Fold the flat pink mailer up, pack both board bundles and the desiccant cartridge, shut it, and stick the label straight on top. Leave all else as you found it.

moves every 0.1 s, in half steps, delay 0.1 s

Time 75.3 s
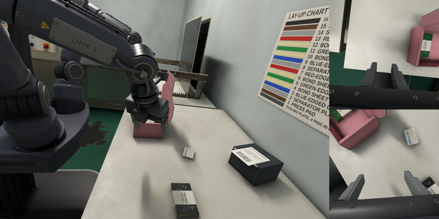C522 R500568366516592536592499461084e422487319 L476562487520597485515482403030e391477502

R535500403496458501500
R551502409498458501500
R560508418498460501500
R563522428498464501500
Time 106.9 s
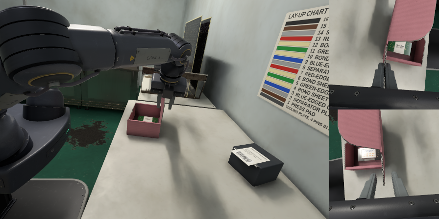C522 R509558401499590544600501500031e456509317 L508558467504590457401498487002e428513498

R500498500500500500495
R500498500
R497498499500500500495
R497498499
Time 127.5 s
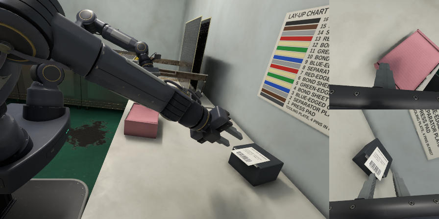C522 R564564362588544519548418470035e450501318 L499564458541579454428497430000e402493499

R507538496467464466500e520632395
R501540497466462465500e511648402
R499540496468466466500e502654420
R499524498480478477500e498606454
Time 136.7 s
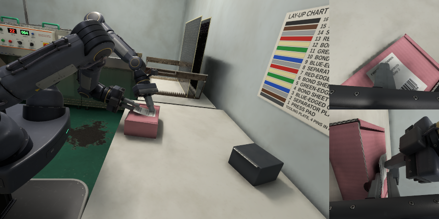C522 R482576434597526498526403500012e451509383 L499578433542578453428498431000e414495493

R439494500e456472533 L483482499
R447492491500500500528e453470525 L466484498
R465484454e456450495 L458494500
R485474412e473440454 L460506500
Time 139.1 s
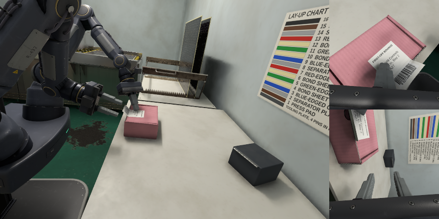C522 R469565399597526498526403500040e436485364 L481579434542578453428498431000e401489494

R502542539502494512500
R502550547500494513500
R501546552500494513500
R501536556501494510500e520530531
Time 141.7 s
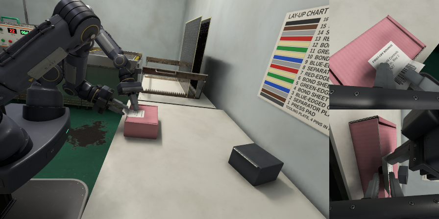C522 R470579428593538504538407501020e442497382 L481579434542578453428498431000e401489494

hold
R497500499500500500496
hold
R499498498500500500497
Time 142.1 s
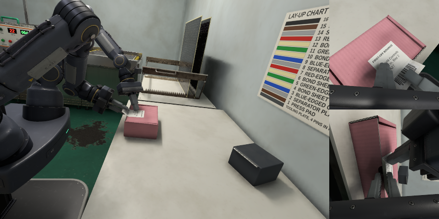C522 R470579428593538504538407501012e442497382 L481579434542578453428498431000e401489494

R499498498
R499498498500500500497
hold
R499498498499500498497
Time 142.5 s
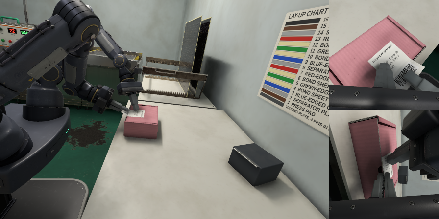C522 R470579428592538504538407502002e442497382 L481579434542578453428498431000e401489494

R499498498
hold
hold
hold
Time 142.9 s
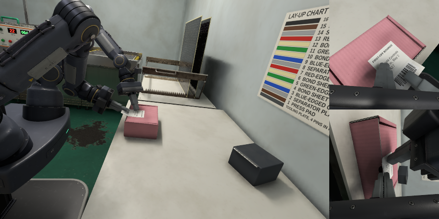C522 R470579428593537504537407502000e441497382 L481579434542578453428498431000e401489494

hold
L498494501
L498484507
L502478527502492499500
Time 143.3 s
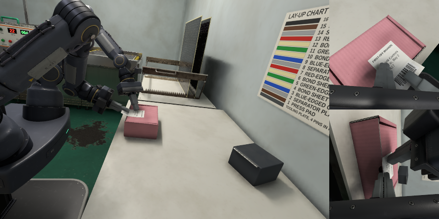C522 R470579428593538504537407502000e441497382 L481579434541578453428497431000e400489494

L507484548502486499500
L508496554
L509506550
L507514529
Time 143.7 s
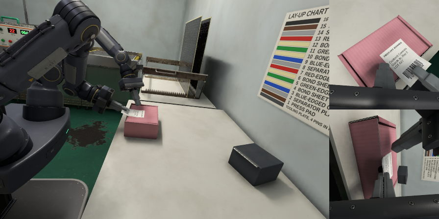C522 R470579428593537504537407502000e441497382 L482576442544578457432498427000e396488494

L503516510
L499516498
R499498498501500502500 L497512499
R501494497500500508500 L497508499
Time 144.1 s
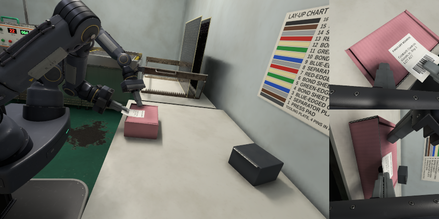C522 R470579428593537504537407502000e441497382 L483579446544578456432498427000e397490497

R504490499500500513500
R506488498500500515500
R508486500500502515500
R508486500500500515500
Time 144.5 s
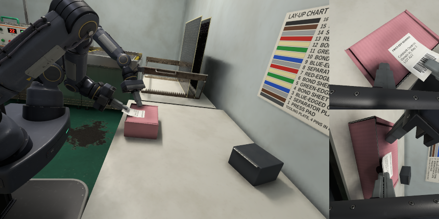C522 R471577428589544504544410502000e442495377 L483579446545578456432498427000e397490497

R506488498500500515500
L497508499501498502500
R500496500
hold
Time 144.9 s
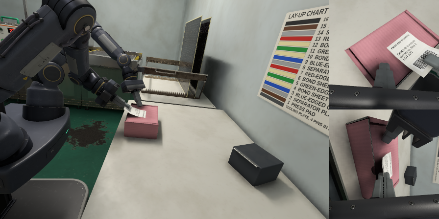C522 R472575428585553503553415502000e442492371 L483579446545578456432498427000e397490497

L497508499501500502500
R499496498 L497506499
R504488499501500489500 L499492498
R508478500501500477500 L502476499e494496500
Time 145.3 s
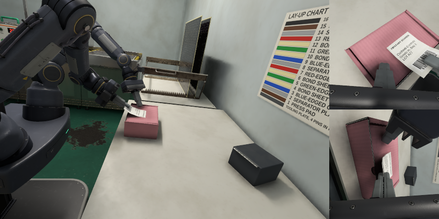C522 R472575428585553503552415502000e442492371 L483579446545578456432498427000e397490497

R513476502501500470500 L513468500e496498499
R521480506502500472500 L522470504e506500498
R528488508501500477500 L529476506
R526494511501500483500 L531478507
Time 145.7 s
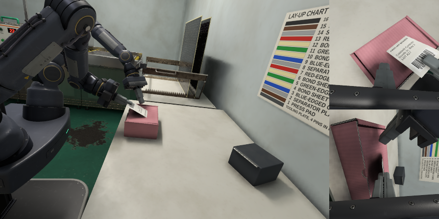C522 R476571429593536504536407501000e441493376 L486574447544578457432498426000e396490497

R521500508500500487500 L530480508
R516498505500500492500 L530478508
L531478507
L529480506
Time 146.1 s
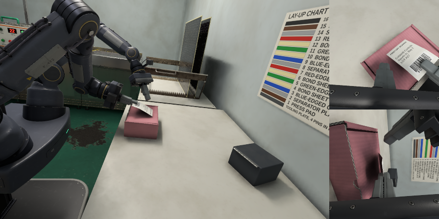C522 R481570431596526504526404501000e441496380 L493570449544579457432498427000e399491497

L518486503
hold
hold
hold
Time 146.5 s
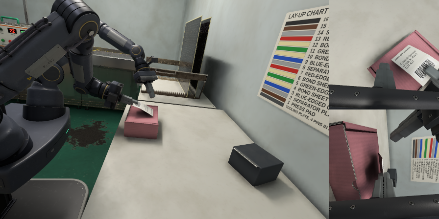C522 R481570431596526504526404501000e441496380 L497567450544578457432498427000e402492497

R499508498 L499502477
R499518498 L501506456
R499520498 L500508448
R497516499 L499508450
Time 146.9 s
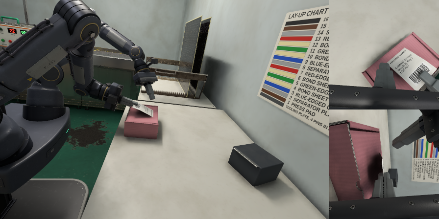C522 R481573431596526504526404501000e442497381 L497568444544578457432498427000e403491496

R497512499 L500506458
R499510498e509512503 L499506465
L499516469
L499526469
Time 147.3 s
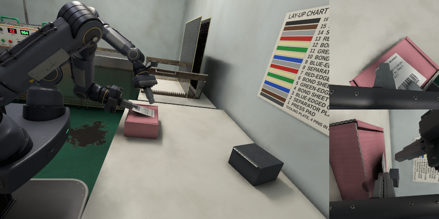C522 R481576431596526503526404501000e443499383 L498570436544578457432498427000e407490492

L500532473
L500534481
L499530490
L499522496
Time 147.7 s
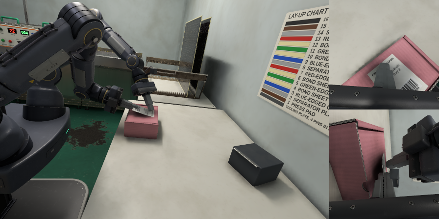C522 R481575431596526504526404501000e443499383 L498578432544578457432498427000e412492491

L497512499
hold
hold
R497498499501500497515
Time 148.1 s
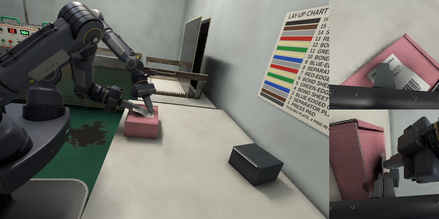C522 R481576431596526503526404501000e443500383 L498579431545578456432498427000e413492491

hold
R497498499500500500500
hold
hold
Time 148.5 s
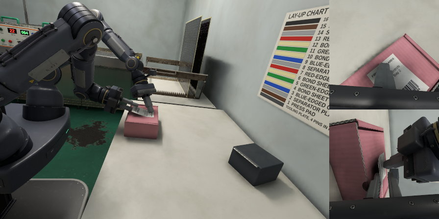C522 R481575431597526503526403501015e443500383 L498579431545578456432498427000e413493491

hold
hold
hold
R485498498
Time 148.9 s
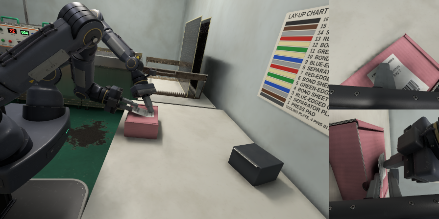C522 R481575431597526503526403501015e443500383 L498579431545578456432498427000e413493491

R470498499
R460496498
R463496497
R465496496
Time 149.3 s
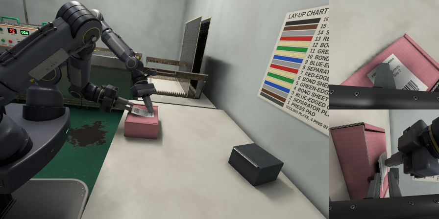C522 R475575431597526504526403501015e442499385 L498579431545578456432498427000e413493491

R465496490500500500525
R479486452
R494474412
R500470391e504458419
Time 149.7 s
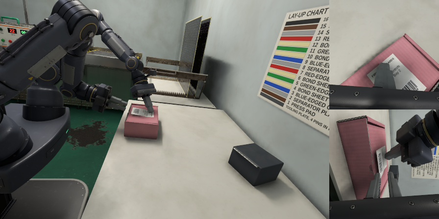C522 R470573424597526504526403501020e439497384 L498579431545578456432498427000e413493491

R499470389
R499470389
R500472398
R500482433
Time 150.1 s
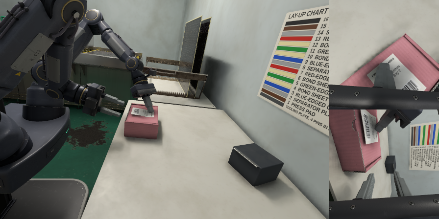C522 R470567401596526504526403501040e438487366 L498579431545578456432498427000e413493491

R499494475
R499498498
hold
L499508498
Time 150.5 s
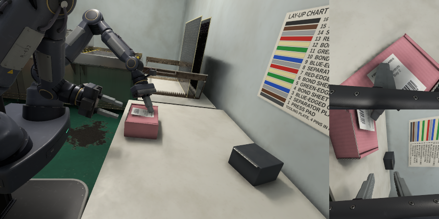C522 R470565395597526504526403501040e436484358 L498579431545578456432498427000e413493491

L499498498
L496486499
L480478498
L464480499
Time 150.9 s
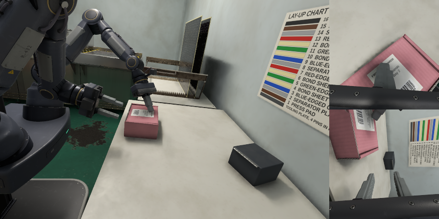C522 R470565395596526504526403501040e436484358 L497577431544578457432498427000e413492490

L457494497
L460508498
L474516498
L489518499
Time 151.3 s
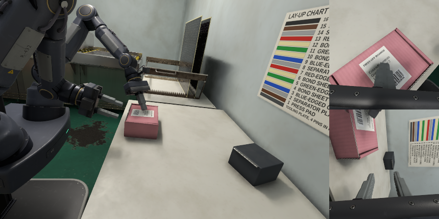C522 R470565395597526504526403501040e436484358 L489577431544578457432498426000e407489490

L499516498
L499512498
L497510499
hold
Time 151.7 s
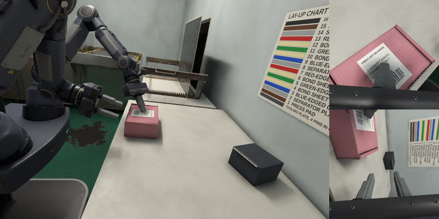C522 R470565395597526504526403501040e436484358 L489579431545578457432498426000e407489490

hold
L497508499
L497496499
L496484499
L480476498
L464480499
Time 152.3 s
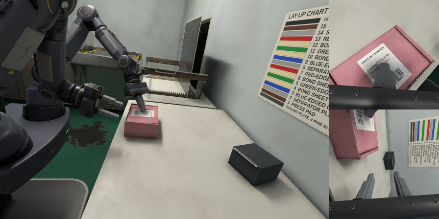C522 R470565395596526503526403501040e436484358 L489578431544578457432498427000e407489490

L457494497
L461506497
L476514497
L489518499
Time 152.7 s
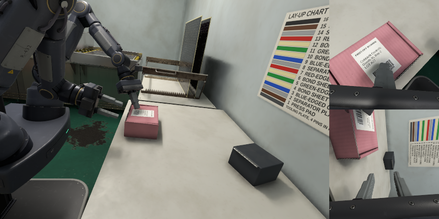C522 R470565395597526504526403501040e436484358 L481576431544578457432498426000e400486490

L497518499
L499514498
hold
L498508501
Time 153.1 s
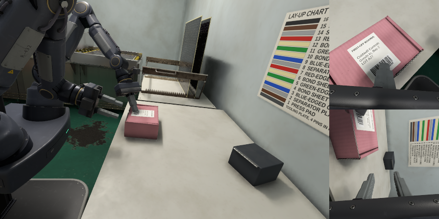C522 R470565395597526504526403501040e436484358 L480579431545578457432498427000e401486490

hold
hold
hold
L495466512501500502540
L492426528501500502540
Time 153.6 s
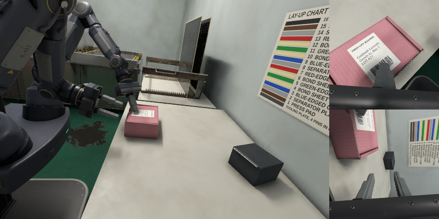C522 R470565395596526504526403501040e436484358 L480579431544578456432498427000e401486490

L486416555500500500540
L481434581500500500540
L481446594500502500540
L481450594500502500535
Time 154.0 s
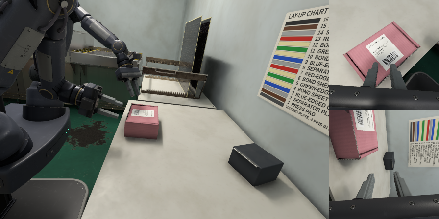C522 R470565395597526504526403501040e436484358 L477563445544578457432497426032e386482490

L482460577
L486470557
L491482530
L497492511
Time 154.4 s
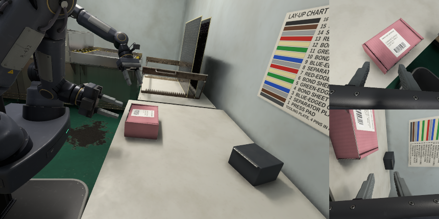C522 R470565395597526504526403501040e436484358 L474555460544578456432497427060e376479485

hold
hold
hold
hold
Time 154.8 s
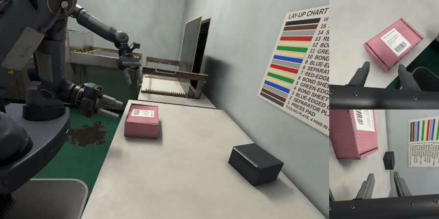C522 R470565395597526504526403501040e436484358 L474555460544578456432497427060e376479484

hold
hold
hold
hold
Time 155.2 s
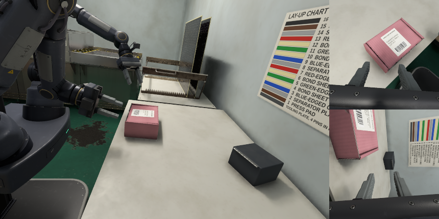C522 R470565395597526504526403501040e436484358 L474555460544578456432497427060e376479484

hold
hold
hold
hold
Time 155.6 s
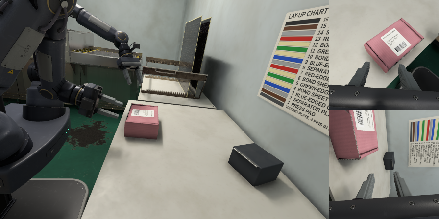C522 R470565395597526504526403501040e436484358 L474555460544578456432497427060e376479484

done
